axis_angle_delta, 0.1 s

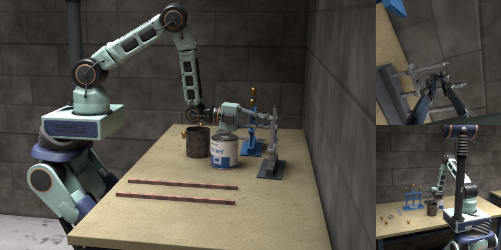R 680 51 162, 99 -9 -8, 8 1 100, 14. Base. Camera 675 -1596 533, -17 96 -23, 98 18 0

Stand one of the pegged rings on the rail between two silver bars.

position: 0.0 0.0 -0.5; rotation: 0.19 -0.89 0.42 0.1; gripper: 0.0
